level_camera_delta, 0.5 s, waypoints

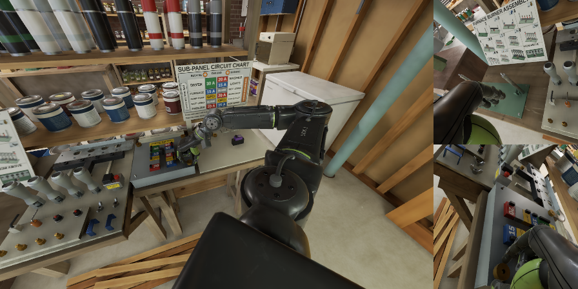R -116 450 426, -1 100 0, -100 -1 3, 15, tips 16 27 124, 15 69 125, 6 44 70, -10 41 62, -22 41 56. L -551 214 60, 0 100 0, 88 0 -48, 96, tips 15 12 123, 21 -106 124, 4 -106 125, -13 -107 122, -28 -104 102. Base. Head -61 40. Camera 1360, 0 64 77, 100 0 0

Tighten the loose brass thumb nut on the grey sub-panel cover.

R500500501500500500485t488514500i512486499m500500499r500500500l501500500 L500500500 B500500500
